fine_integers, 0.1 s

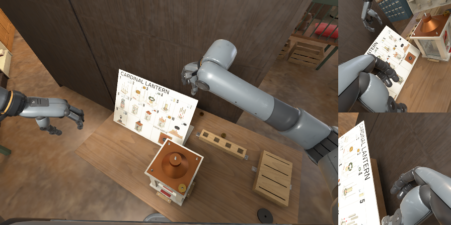R 595 -76 1156, -1 0 -100, 93 37 -1, 47, tips 17 15 124, 26 79 124, 6 78 125, -13 41 67. L 385 329 1168, 0 1 -100, -50 87 1, 45, tips 17 -16 123, 26 -77 125, 6 -77 125, -13 -40 66. Base. Head 1 53. Camera 124 1 1600, 60 1 -80, 2 -100 0
59485,-7617,115617,-17643,-25892,72,4658,1679,1539,12371,2644,7860,12427,560,7835,12454,-1313,4058,6680,38492,32942,116814,8101,-30319,-96,4456,1687,-1619,12341,2630,-7722,12479,560,-7726,12482,-1312,-4031,6642,0,0,0,165,9213

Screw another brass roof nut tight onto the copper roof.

62272,-11165,112202,-16652,-26626,1,4680,1687,1515,12371,2669,7863,12425,560,7840,12450,-1323,4054,6652,38510,32959,116798,8100,-30316,-107,4451,1679,-1630,12341,2680,-7700,12479,560,-7710,12477,-1330,-4015,6624,-1,0,4,165,9214
